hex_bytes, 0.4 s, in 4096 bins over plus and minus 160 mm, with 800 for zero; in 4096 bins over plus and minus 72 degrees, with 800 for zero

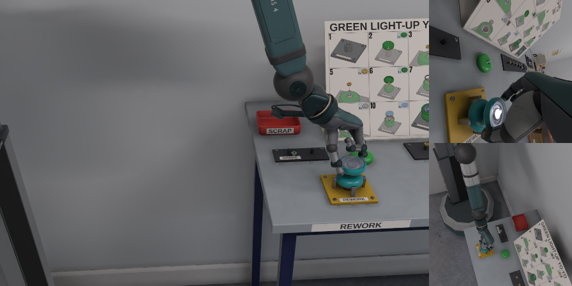R 278 559 795, 24 90 -36, 83 0 55, 32, tips 16 14 124, 15 78 125, 6 43 66. Camera 627, -1 53 85, 100 2 0

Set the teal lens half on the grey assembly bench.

7AF801751800800800D1A80080080080080080080080D7ED
